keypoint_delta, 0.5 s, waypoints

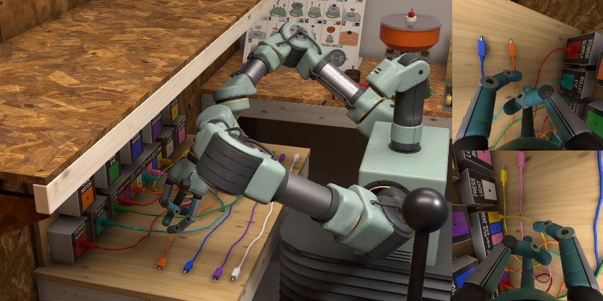R -66 773 1638, -30 83 47, 45 56 -70, 28, tips 0 28 102, 16 10 147, -17 10 147. L -138 774 1308, -49 85 -21, -79 -53 -30, 29, tips 0 -28 102, 17 -10 146, -17 -10 146. Base. Camera 846, 0 42 91, 100 1 0

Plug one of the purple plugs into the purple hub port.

R571507578603498527557495523t500500500i500500500m500499500 L570508490565491413531495451i500500500m500500500
